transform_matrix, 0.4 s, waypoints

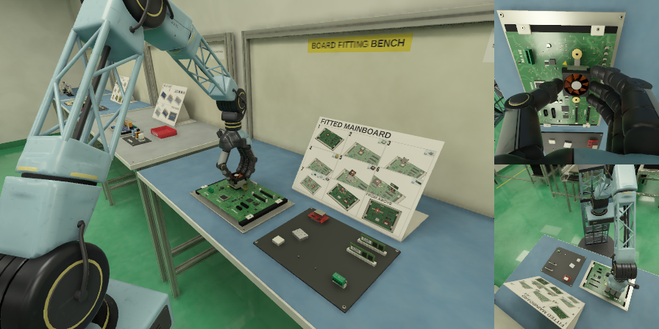R 757 -31 79, -1 0 -100, 83 -56 0, 45, tips 0 -35 176, 30 31 177, 0 33 178, -30 31 178. Base. Camera -105 -378 527, 86 30 -41, 31 -95 -5
matrix: 0.560 0.828 -0.008 0.757 0.828 -0.560 -0.004 -0.031 -0.008 -0.005 -1.000 0.079; gripper: 0.045; thumb: 0.000 -0.035 0.176; index: 0.030 0.031 0.177; middle: 0.000 0.033 0.178; ring: -0.030 0.031 0.178
base: 0.000 0.000 0.000

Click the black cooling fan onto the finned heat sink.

matrix: 0.561 0.828 -0.016 0.757 0.828 -0.561 0.006 -0.031 -0.004 -0.016 -1.000 0.081; gripper: 0.047; thumb: 0.000 -0.036 0.176; index: 0.030 0.033 0.178; middle: 0.000 0.034 0.178; ring: -0.030 0.032 0.178
